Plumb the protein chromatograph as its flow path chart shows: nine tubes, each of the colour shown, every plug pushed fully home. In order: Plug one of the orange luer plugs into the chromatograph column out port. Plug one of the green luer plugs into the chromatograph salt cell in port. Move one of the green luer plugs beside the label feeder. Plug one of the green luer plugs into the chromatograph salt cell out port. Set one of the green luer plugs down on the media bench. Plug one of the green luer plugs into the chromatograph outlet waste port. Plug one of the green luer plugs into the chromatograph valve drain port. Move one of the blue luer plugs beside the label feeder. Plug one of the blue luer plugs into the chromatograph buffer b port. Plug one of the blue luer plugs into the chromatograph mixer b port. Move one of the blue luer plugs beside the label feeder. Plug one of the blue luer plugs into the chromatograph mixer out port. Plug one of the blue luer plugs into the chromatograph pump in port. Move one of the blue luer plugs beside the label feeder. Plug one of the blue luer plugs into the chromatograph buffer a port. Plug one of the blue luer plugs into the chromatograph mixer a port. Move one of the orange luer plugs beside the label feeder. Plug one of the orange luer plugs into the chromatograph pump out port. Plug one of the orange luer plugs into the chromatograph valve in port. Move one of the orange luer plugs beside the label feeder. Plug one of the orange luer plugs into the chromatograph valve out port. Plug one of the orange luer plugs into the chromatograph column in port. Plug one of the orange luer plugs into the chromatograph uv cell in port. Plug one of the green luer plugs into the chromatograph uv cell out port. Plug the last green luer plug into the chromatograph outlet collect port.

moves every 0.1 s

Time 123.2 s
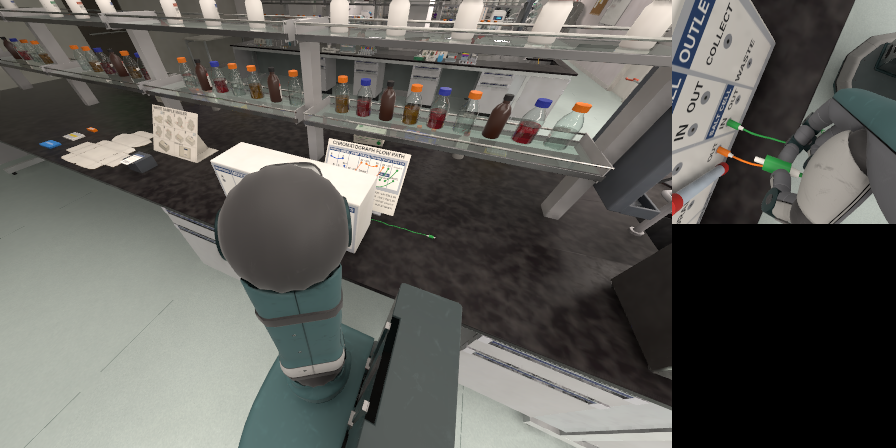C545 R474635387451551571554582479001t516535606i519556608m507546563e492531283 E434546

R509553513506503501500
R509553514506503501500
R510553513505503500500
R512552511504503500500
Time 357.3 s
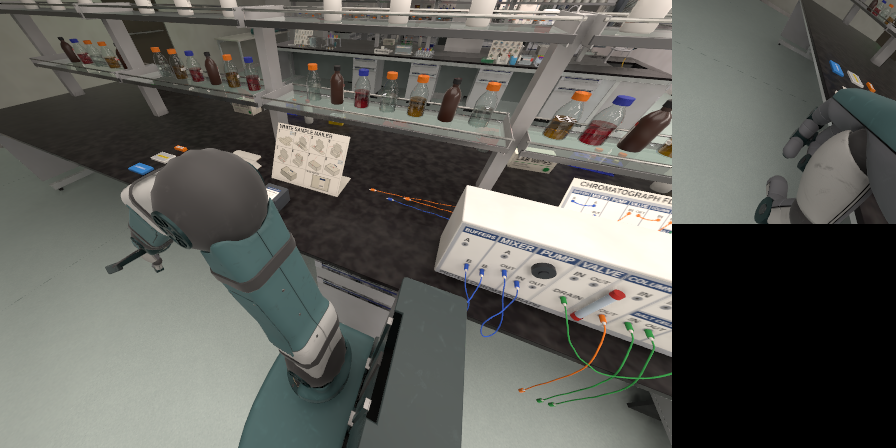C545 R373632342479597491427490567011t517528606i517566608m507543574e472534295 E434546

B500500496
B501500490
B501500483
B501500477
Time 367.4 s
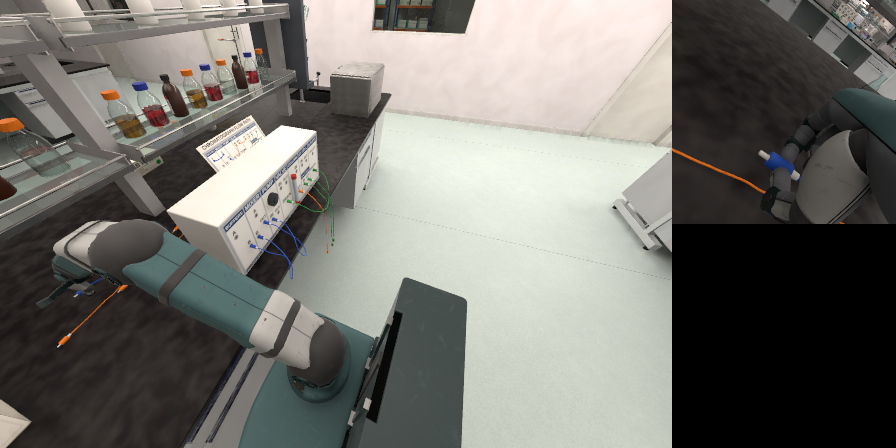C545 R313655333481598494411486543000t517535605i519556608m507545563e425567304 E434546

R505461502502501506500
R504460502502501506500
R504460501502500505500
R504460501502500505500
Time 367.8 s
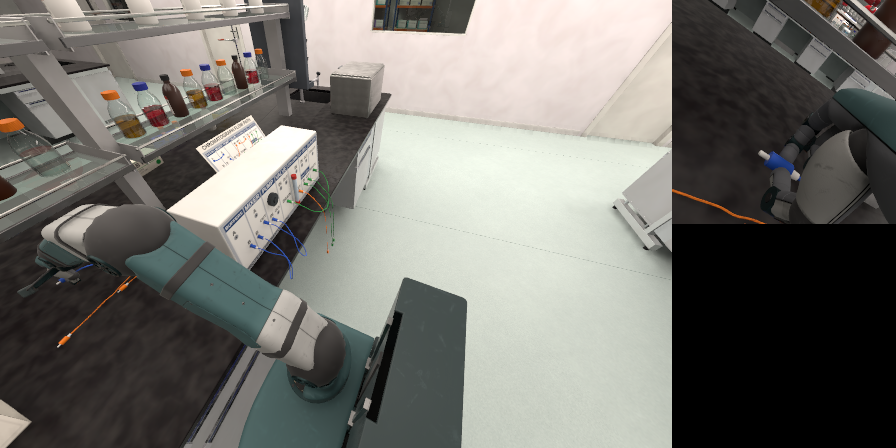C545 R315636333472596497413476542000t517535605i519556608m507545563e432558302 E434546

R504460501502500506500
R503460500502500506500
R503460499501500505500
R503460498501500505500
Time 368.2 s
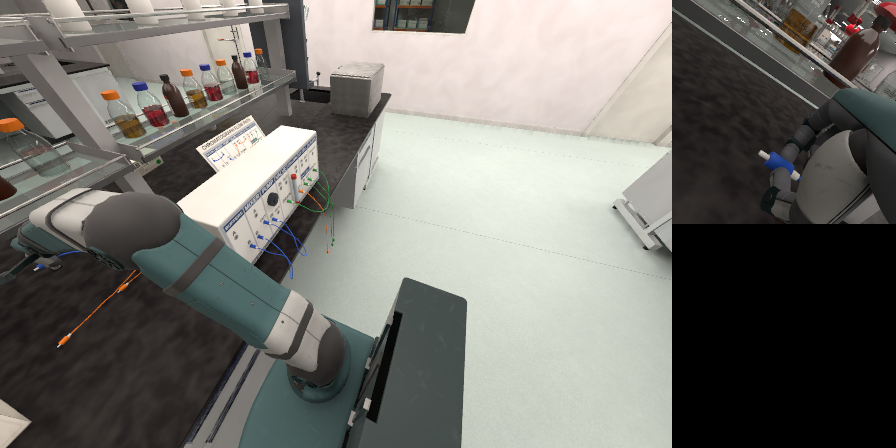C545 R316618333464593500415468542000t517535605i519556608m507545563e439551300 E434546

R503459498502500506500
R503460497502500505500
R502460497502500505500
R502461496502500505500
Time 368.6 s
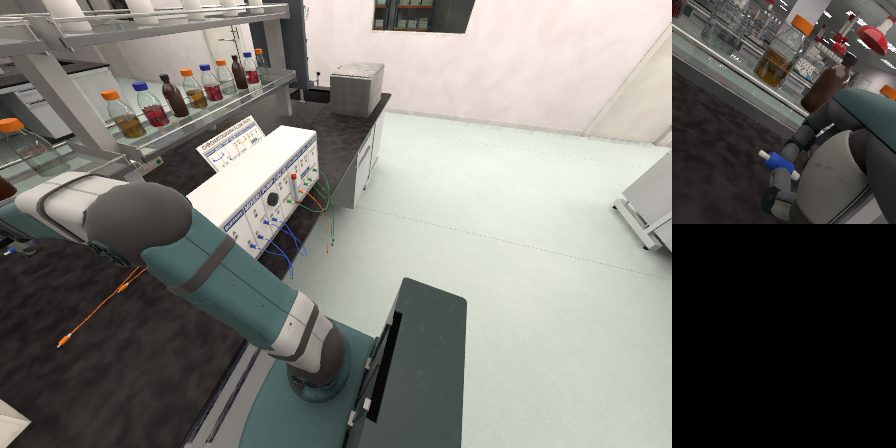C545 R317601332456590502418459541000t517535605i519556608m507545563e446546298 E434546

R502460496501499505500
R502460496501499505500
R502460496502499505500
R503460495502499505500
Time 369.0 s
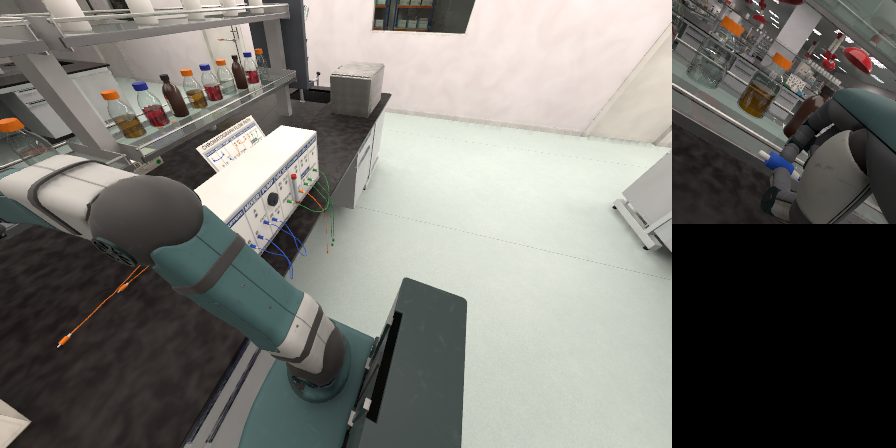C545 R318584331450587504421453539000t517535605i519556608m507545563e451543296 E434546

R505461495501499504500
R510465496501500502500
R515469498502500501500
R519473499502500500500
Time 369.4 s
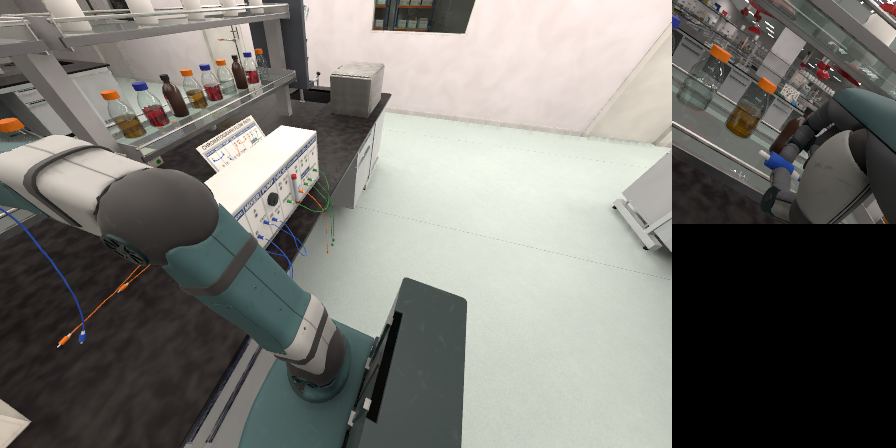C545 R322569329447585505422449537000t518535605i519556608m507545563e457539294 E434546

R520478499502500498500
R521481499502500498500
R523482500502500497500
R528484501502500496500
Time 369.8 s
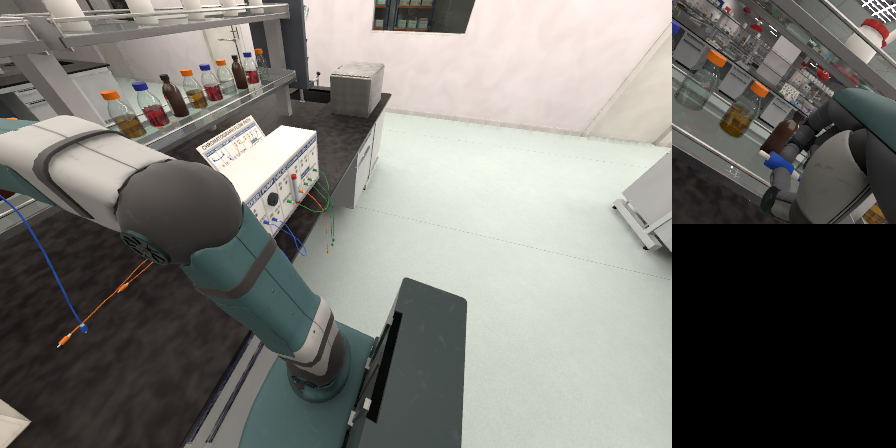C545 R331562329450586507421450536000t518535605i519556608m507545563e465536292 E434546

R532487502502500494500
R535492502502500493500
R537497502502500492500
R539500503502500491500
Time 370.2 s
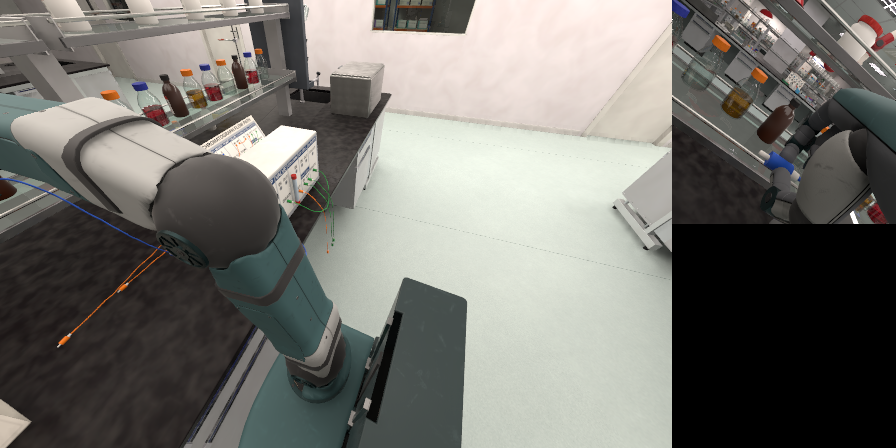C545 R348559330459590511416458534000t518535605i519556608m507545563e476533289 E434546

R539501504501500491500
R539502504501501491500
R539502503501501490500
R540502504501501490500
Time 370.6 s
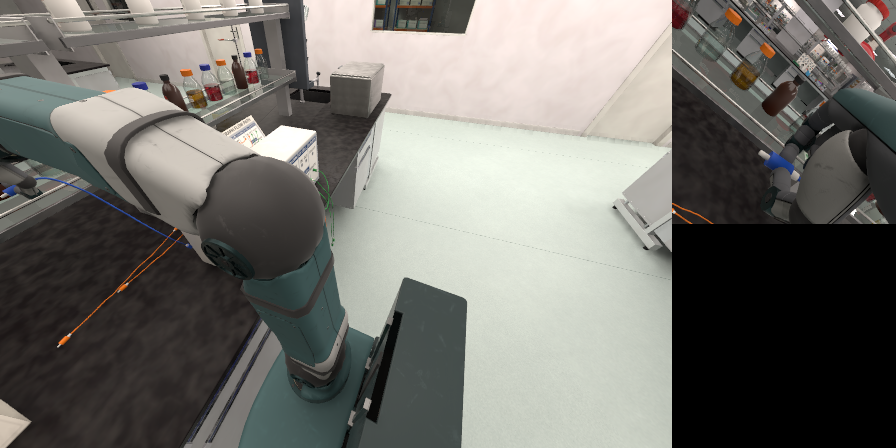C545 R365560331471595513412468535000t518535605i519556608m507545563e487531286 E434546

R539501504501501491500
R538501504501501491500
R536502504500501491500
R529502503500500492500
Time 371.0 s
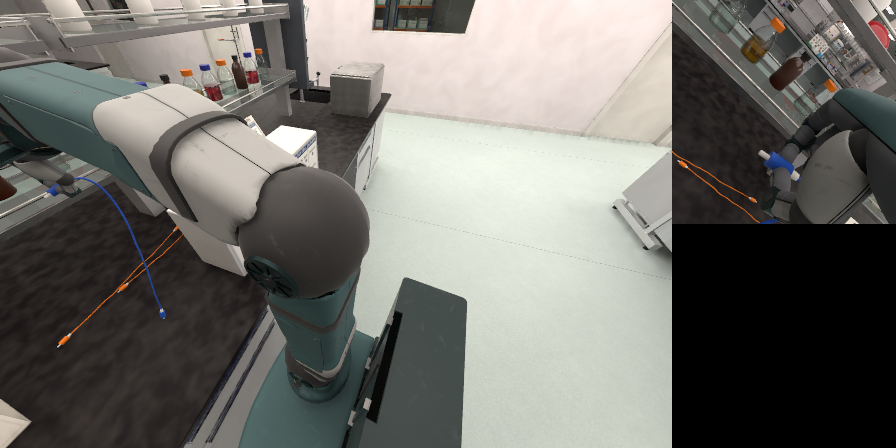C545 R381561332483597514409479535000t518535605i519556608m507545563e496531282 E434546

R523501502500500494500
R520501501500500495500
R519501501500501496500
R518501502500501496500t504517491
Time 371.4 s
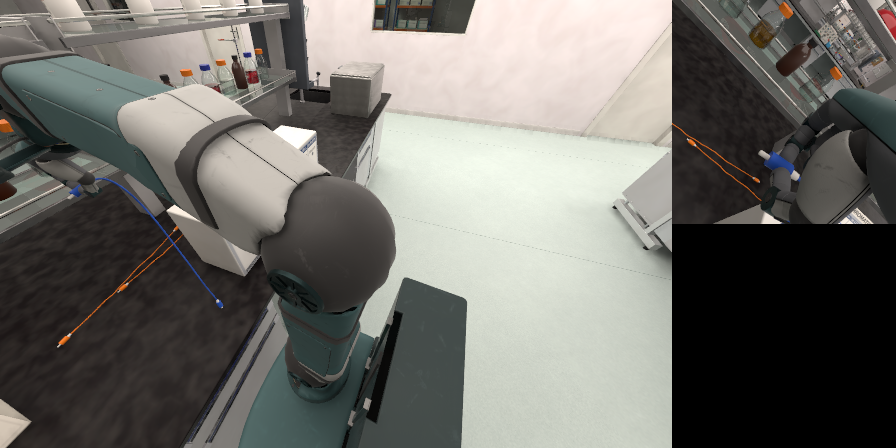C545 R390561333489598514408484536000t518535605i519556608m507545563e500532279 E434546

R517501502500501496500
R511500501500500497500
R506502501500500498500
R501512500499500499500
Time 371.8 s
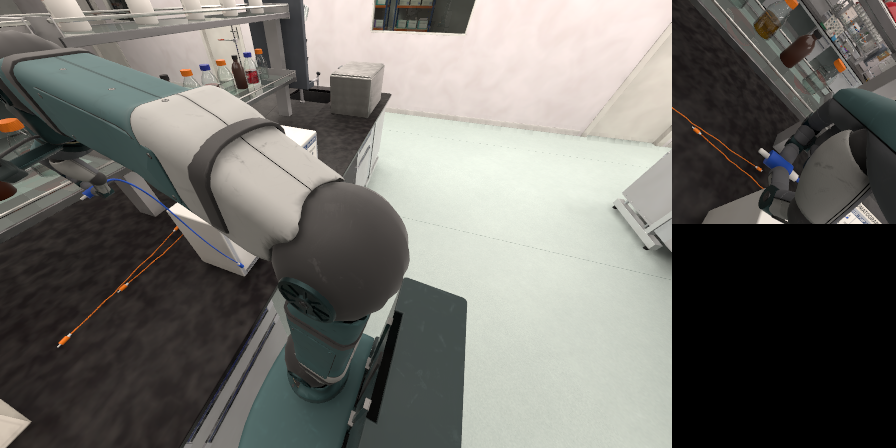C545 R394562333492599514408488536000t519535606i519556608m507545563e502532278 E434546

R499524498
R498535495499500500500
R497542494499500501500
R496545492498500501500
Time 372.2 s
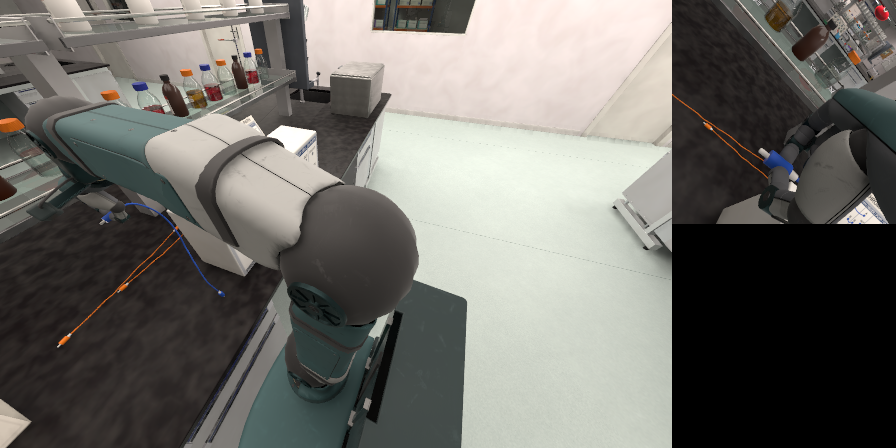C545 R393578331492599512408488536000t519535606i519556608m507545563e504532278 E434546

R495542491498500501500
R497526494498500501500
R499509497
hold
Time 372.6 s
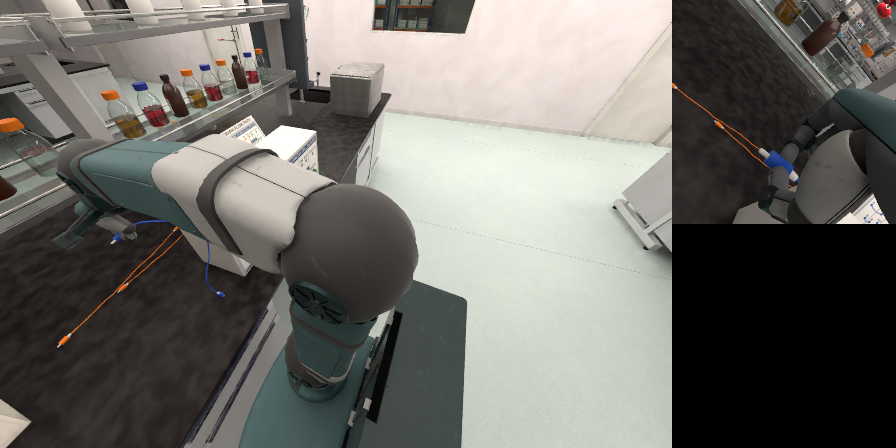C545 R392587329491599510408488537000t519535606i519556608m507545563e504532278 E434546

hold
hold
R500500500
hold
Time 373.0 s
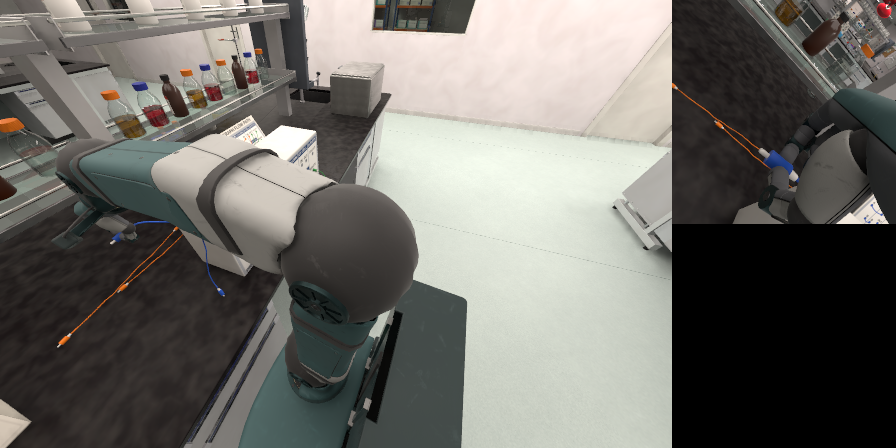C545 R392587329491599510408488537000t519535606i519556608m507545563e504532278 E434546

R496506493498500501500
R489517480494501503500
R484524471491502504500
R482525467490502504500
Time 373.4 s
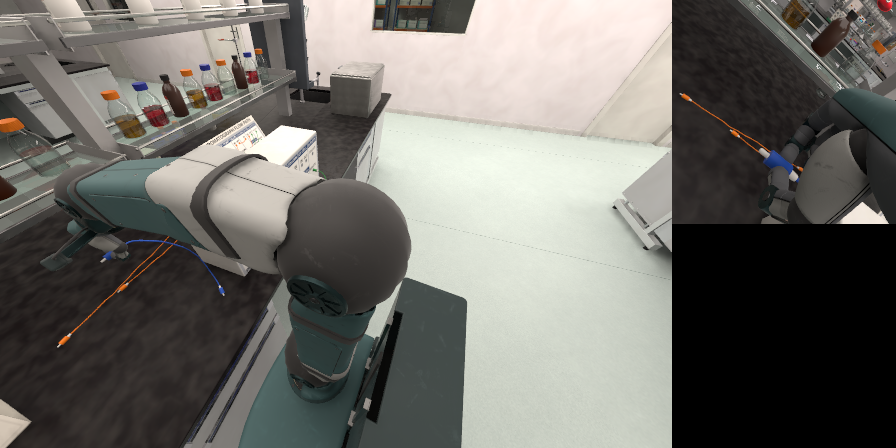C545 R387595320488599502409488540000t519535606i519556608m507545563e503532279 E434546

R481524465490502503500
R481525464490502503500
R481525464490502503500
R481525464490502503500
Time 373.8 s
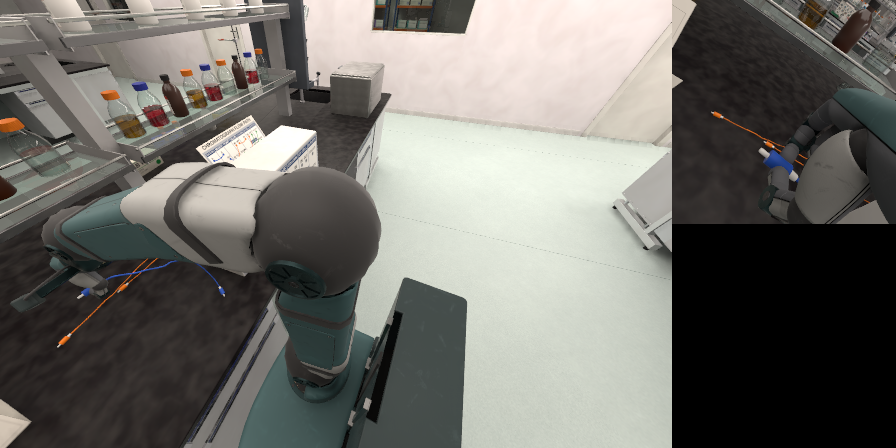C545 R379605305483598487411490544000t519535606i519556608m507545563e498531282 E434546

R481525464490502503500
R481526464490502503500
R482527464490501502500
R482527465491501502500t501517492i504483488
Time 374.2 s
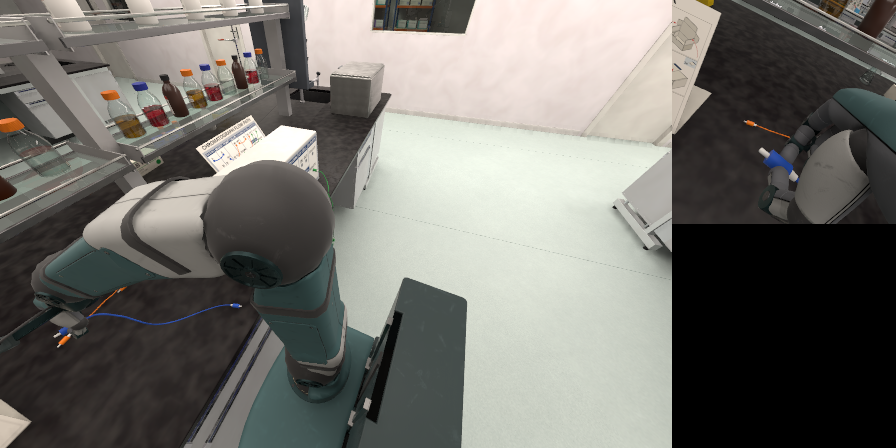C545 R372615292481595476412494547000t519535606i519556608m507545563e489531284 E434546

R482528466492501502500
R482529466492500502500
R483529466492500502500
R483530467493500502500
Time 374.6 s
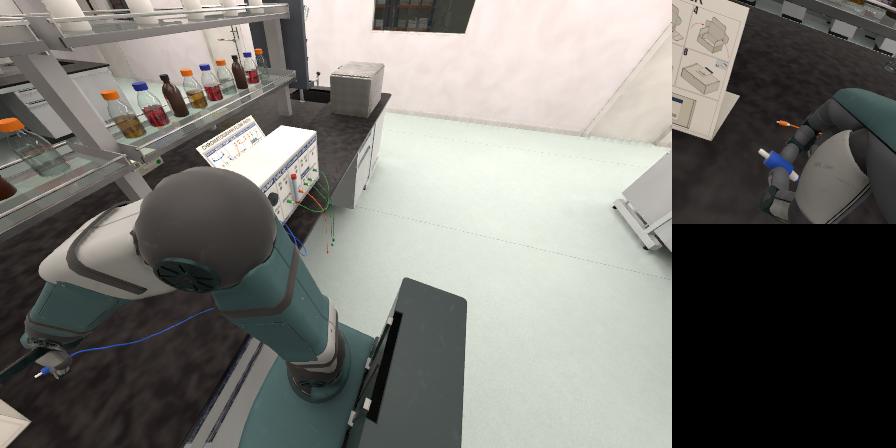C545 R364628276478591464412498548000t519535606i519556608m507545563e476533284 E434546

R484531467493499503500
R484531468494499503500
R484531469494499502500
R484532469494499502500
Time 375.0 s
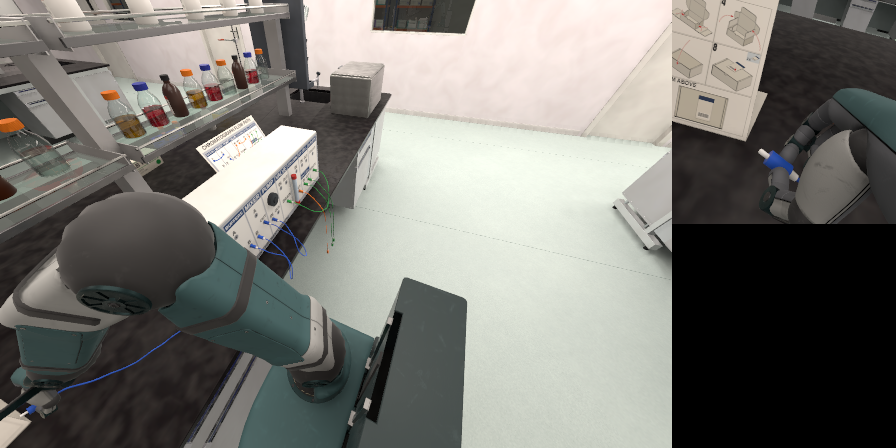C545 R357642263476587456412499547000t519535606i519556608m507545563e462537281 E434546

R484533469495498503500
R484533470495498503500
R485534471495498503500
R485534471495499503500
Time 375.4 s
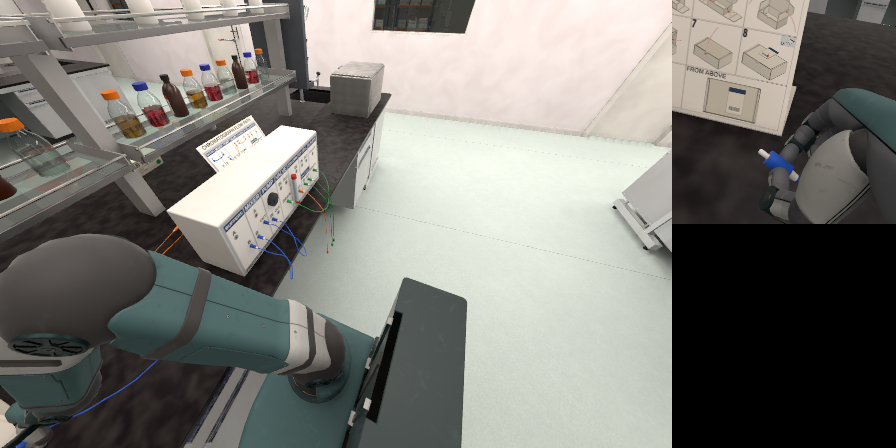C545 R350656250474583450411499545000t518535606i519556608m507545563e447545276 E434546

R485533471495499502500
R485533470495498502500
R485533471496498502500
R485534472496498502500
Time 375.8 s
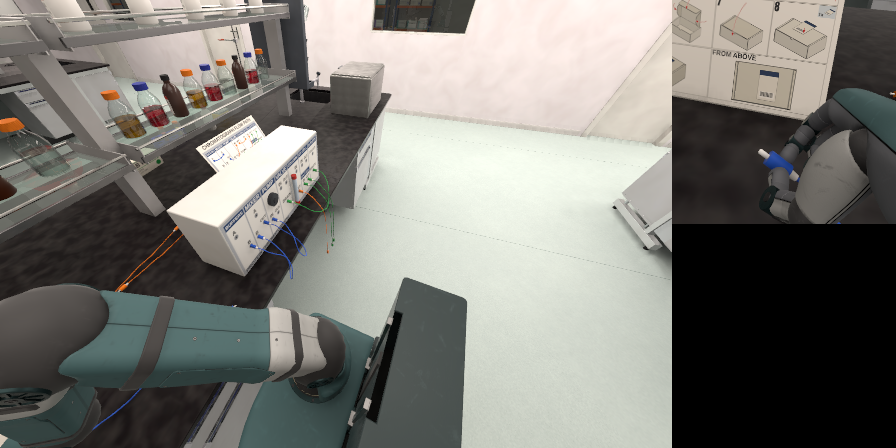C545 R344670237474579444410500543000t518535606i519556608m507545563e434556269 E434546

R486534474497498502500
R487535476498498501500
R489530479499498501500
R491523484499498501500
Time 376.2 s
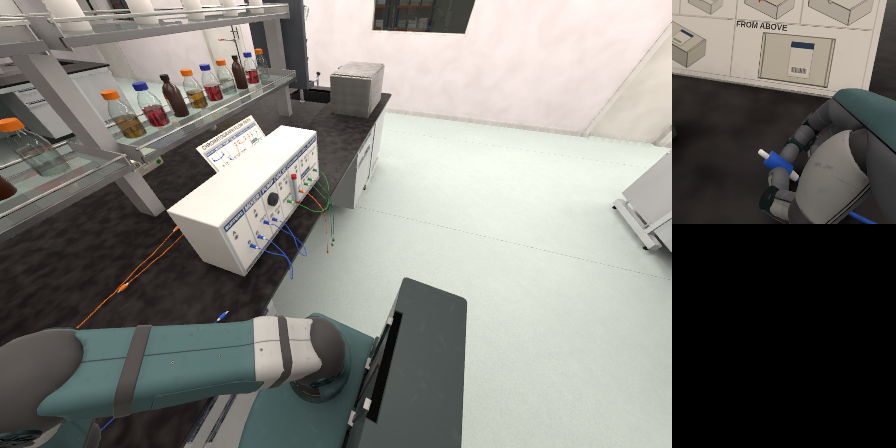C545 R339684227475577441408500540000t518535606i519556608m507545563e424569263 E434546

R495514491t501509496i502490495
R498506496t501500500i500499500
Rt500498500i500502500
R500501500t500496501i499504499
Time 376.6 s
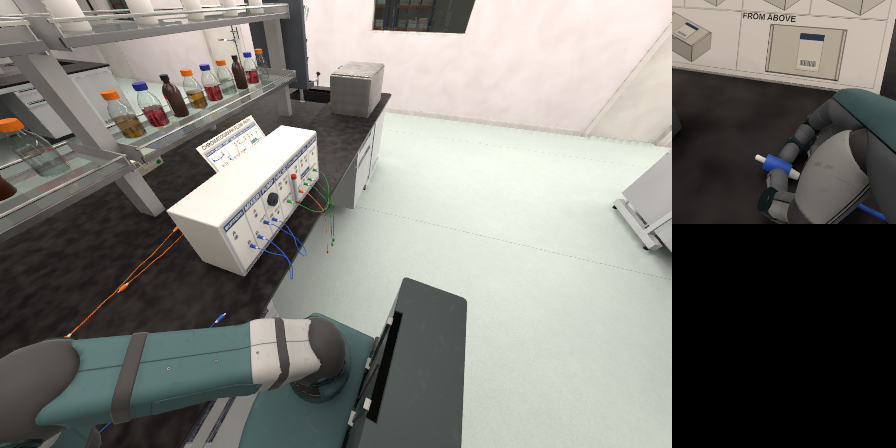C545 R338686225475577441408500539003t519533607i518558608m507545563e422573261 E434546

Rt499494499i499509499m500499503
Rt499492499i499509499m500499507
Rt499497499i499506500m500498507
Ri500501500m500499507
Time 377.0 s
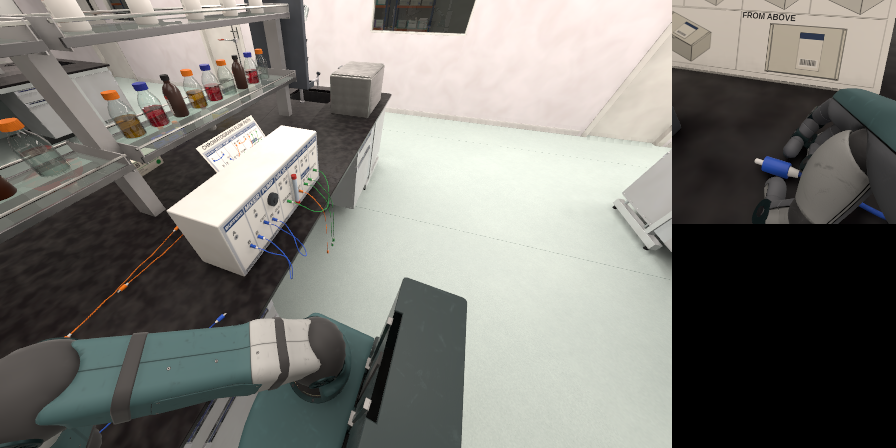C545 R338686225475577441408500539013t518526606i517567607m507543569e422573261 E434546

Rt500502501m500500505
hold
Rt500501500m500501502
hold
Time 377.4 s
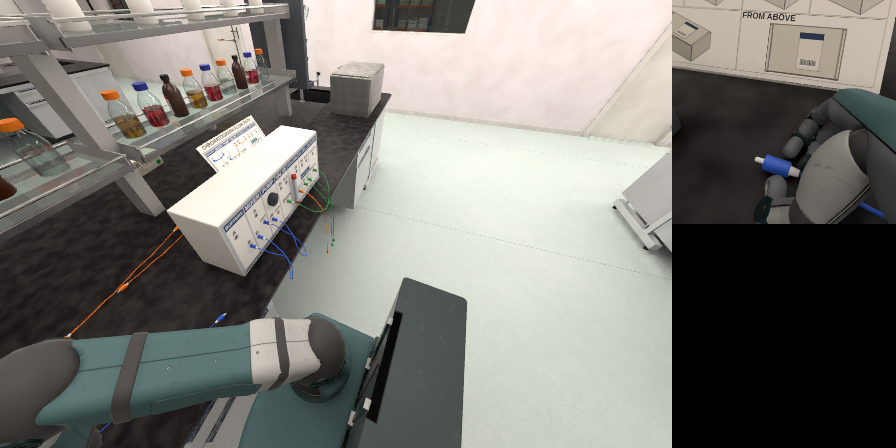C545 R338686225475577441408500539011t518528607i518566607m507543573e422573261 E434546

R500497500
R500491500
R502488503501500500500
R504490508502500499500
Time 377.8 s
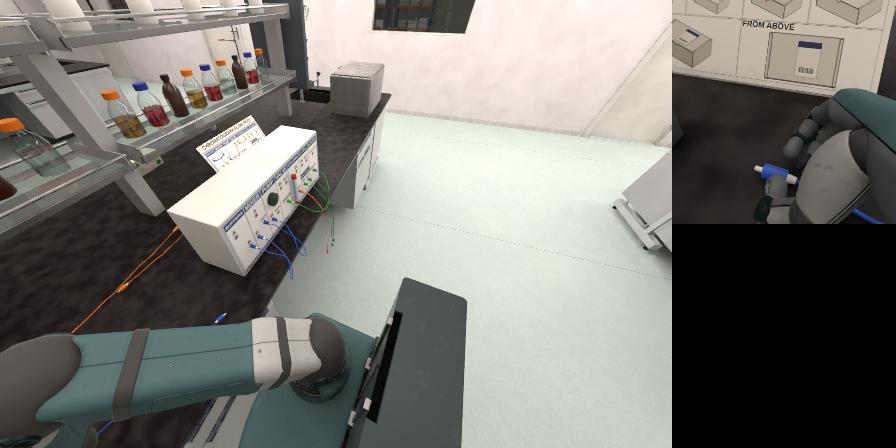C545 R338683226475577441408500539011t518528606i518566607m507544574e423571262 E434546

R506494511502500499500
R506495511502500499500
R506495512502500499500
R506494512502501499500
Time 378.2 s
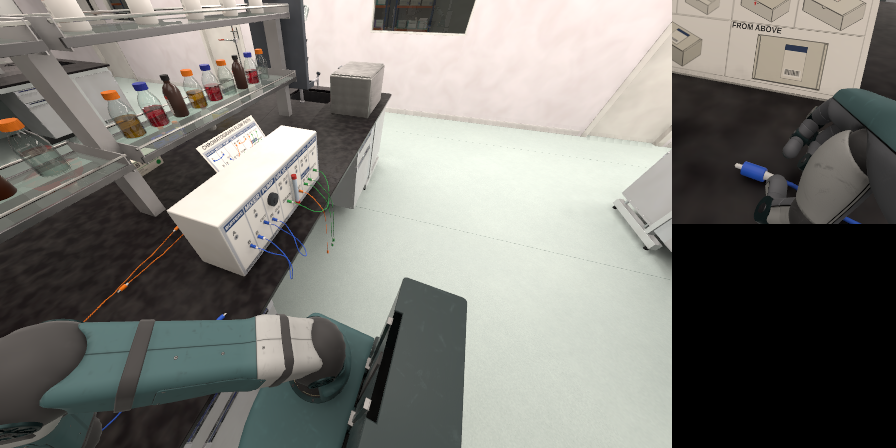C545 R341681231476579444408500539011t518528606i518566607m507544574e425567264 E434546

R505496510
hold
R500499501
hold
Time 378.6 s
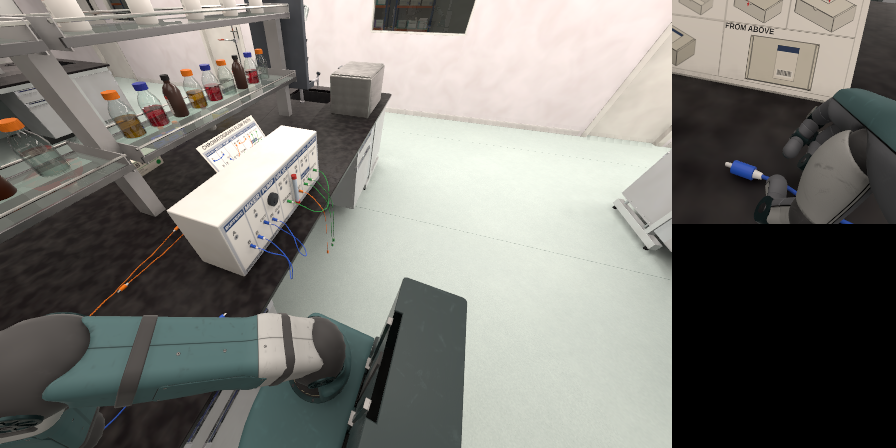C545 R342680233476580444408500540011t518528606i518566607m507544574e426565266 E434546

hold
R495505492500498500500
R491511484500497500500
R490514482500497500500
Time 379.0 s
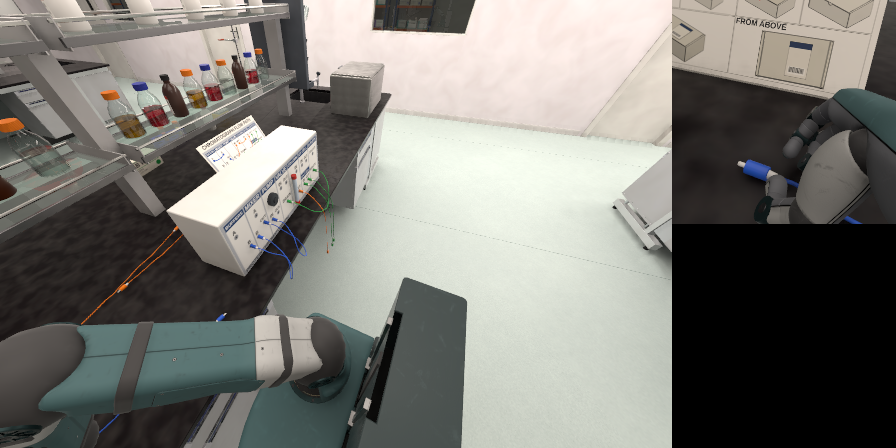C545 R340683229477580444407500537011t518528606i518566607m507544574e425568264 E434546

R491514485500498500500
R495511491
R499508497t500504500i500496500
R500504500
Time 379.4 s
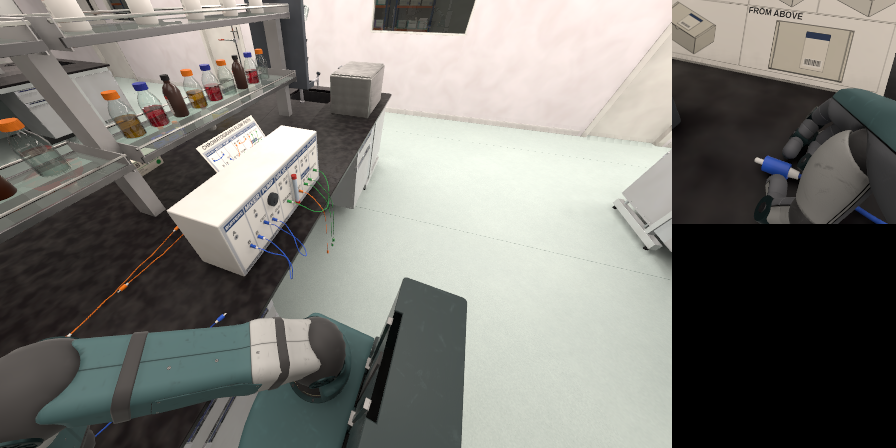C545 R338687226478580444407500536009t518530606i518564607m507544574e422573262 E434546

R501505501i501496500
Rt499503500i500496500
Ri500496500
Ri500496501
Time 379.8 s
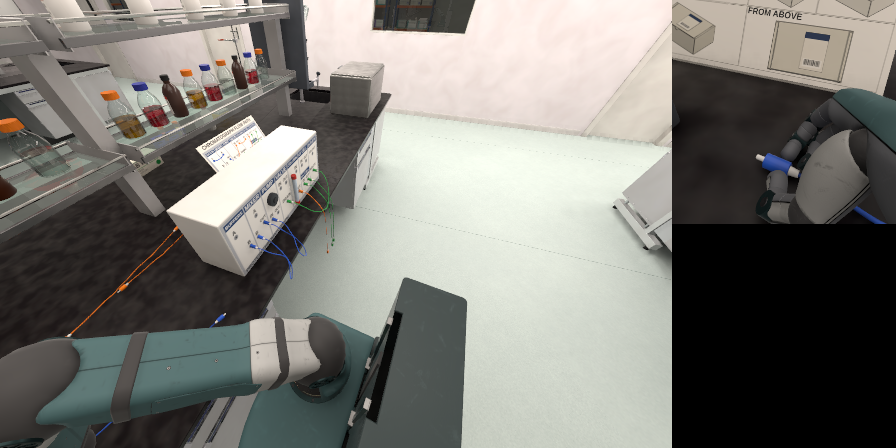C545 R337687226478580444407500536005t519532606i518561607m507544574e422573262 E434546

Rt499498500i500496501
Ri500496501
Ri500495500
R502505499
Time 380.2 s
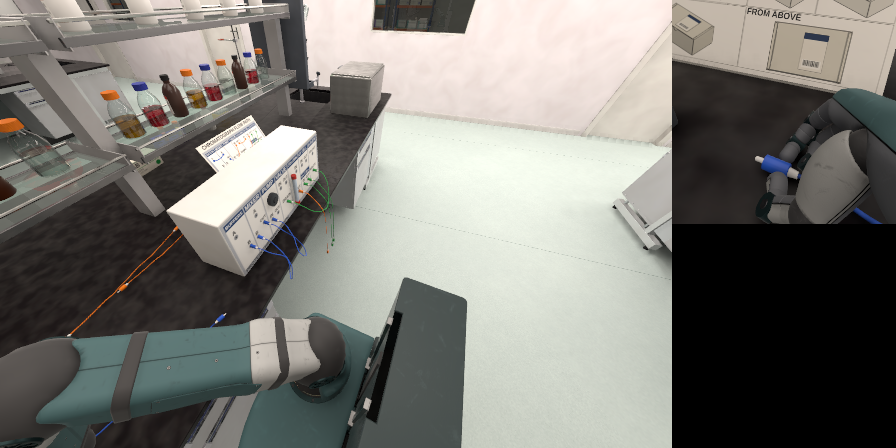C545 R337687226478580444407499536005t518531606i518558608m507544574e422573262 E434546

R502505498i501495500
Rt499500500i500499500
Rt500503499i501498499m500500499
R502503499t500507498i501495497m500500497
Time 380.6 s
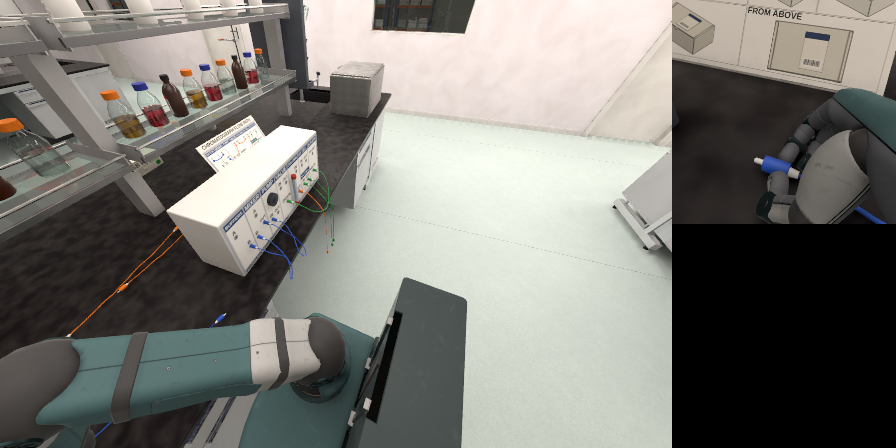C545 R337687226478580444407500536003t518532605i519556607m507544573e422573261 E434546

R502495501t501513495i502489494
R502485503499501500500t502517492i503484490m500500497
R503471508496504501500t502515492i503484491m500500497
R505460512494506502500t501511494i502488493m500500497
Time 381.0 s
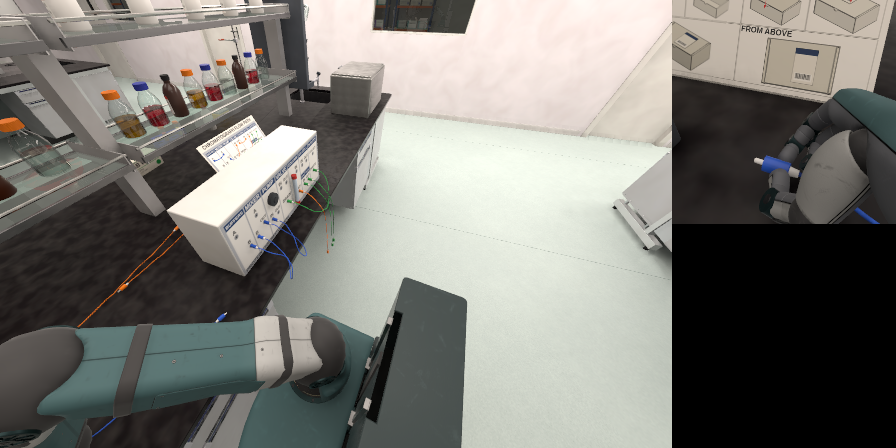C545 R339678228475577442408501540001t518534606i519556608m507544569e425568263 E434546

R507454514491508502500t501507497i502491496m500500497
R508452516488510502500t501509495i502490494m500500497
R509453517486511503500t501511494i501488492m500500497
R510455517486511503500t501513493i501486491m500500497
